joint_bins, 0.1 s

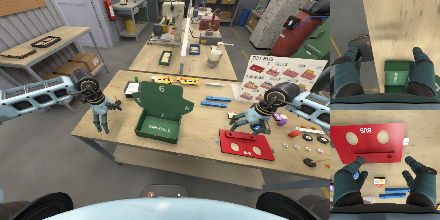R joints 112 86 -122 117 -93 81 132, 390 -380 972, 0 0 -100, 20 98 0, 83, tips 19 -50 131, 19 50 131, -19 50 131, -19 -50 131. L joints 96 66 -101 114 -91 84 35, 432 267 991, 0 0 -100, 97 -23 0, 112, tips 19 66 131, 19 -66 131, -19 -66 131, -19 66 131. Torso joints 750. Base. Head 0 52. Camera 128 0 1443, 62 0 -79, 0 -100 0

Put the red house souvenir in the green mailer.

126 116 129 109 134 124 119 191 128 128 128 128 128 128 128 128 128 128 128 128 128 128 128 128 128 128 128 255 128 128 128 128 128 128 128 128 128 128 128 128 128 128 128 128 128 128
